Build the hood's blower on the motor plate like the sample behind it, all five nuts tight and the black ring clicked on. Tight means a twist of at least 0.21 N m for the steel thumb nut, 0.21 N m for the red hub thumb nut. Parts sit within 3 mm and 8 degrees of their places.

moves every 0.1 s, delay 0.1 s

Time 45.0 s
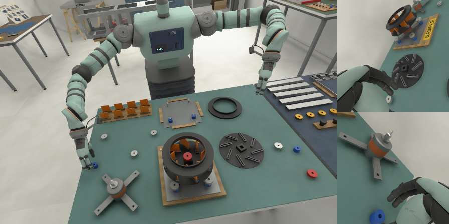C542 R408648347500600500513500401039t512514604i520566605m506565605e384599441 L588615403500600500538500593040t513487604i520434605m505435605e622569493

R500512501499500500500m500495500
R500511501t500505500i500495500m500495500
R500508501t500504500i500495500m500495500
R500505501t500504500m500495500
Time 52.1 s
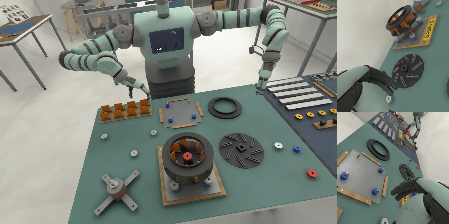C542 R454618408501600501595500469076t513495605i520584605m505583605e370582452 L588615403500600500538500592040t513487604i520434605m505435605e622569493

R453495462500527501500
R454494463499526501500
R458495467499524501500
R468497475500518501500
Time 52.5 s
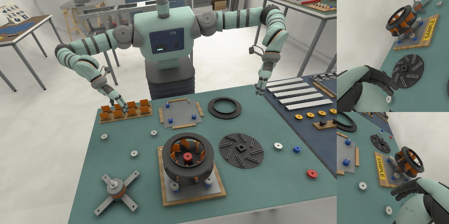C542 R434616390500600500575500434076t513495605i520584605m505583605e366577458 L588616403500600500538500592040t513487604i520434605m505435605e622569493

R478498483500512500500
R489498492499506500500
R497499499499502501500
hold
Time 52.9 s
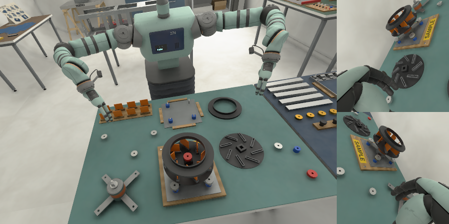C542 R424615381501600500561500421076t513495605i520584605m505583605e366576459 L588616403500600500538500592040t513487604i520434605m505435605e622569493

hold
hold
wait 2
R501498501
hold
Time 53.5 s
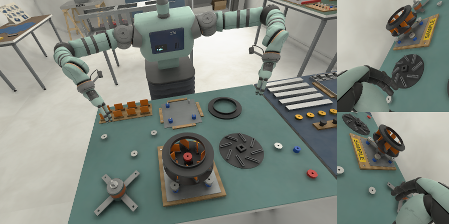C542 R424616382500600500561500421076t513495605i520584605m505583605e366576459 L588616403500600500538500592040t513487604i520434605m505435605e622569493

hold
R500499501
hold
R500498501 L500498501
R500497501e500506498 L500497502e500503499
Re500508497 Le500506499
